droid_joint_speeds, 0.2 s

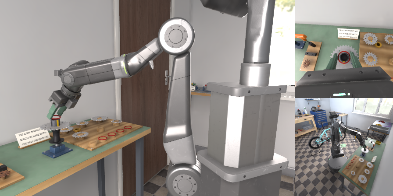R joints -56 12 90 -10 40 16, 427 385 156, 45 45 -77, 71 -70 0, 41. Torso joints 254. Base. Camera -481 353 381, 91 -37 -19, -37 -93 0

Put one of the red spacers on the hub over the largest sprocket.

[0.00, -0.01, 0.10, -0.04, -0.15, 0.05, 0.71, 0.000, 0.000, 0.000, 0.00]
